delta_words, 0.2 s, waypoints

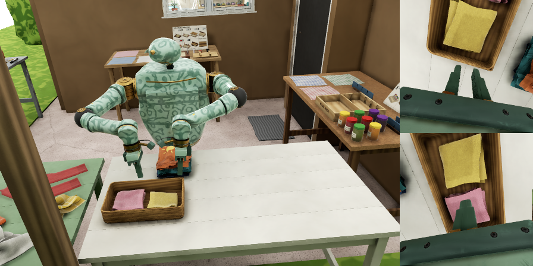R -298 778 1069, 12 98 -13, 5 -14 -99, 0. L -126 778 1087, -10 98 -15, -7 14 99, 22. Base. Camera 1736, -2 48 88, 100 5 0

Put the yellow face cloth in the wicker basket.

R left 7 up 8 away 9 tipaway 0 open 40 L right 17 up 9 away 10 tipaway 0 open 40 B500499500
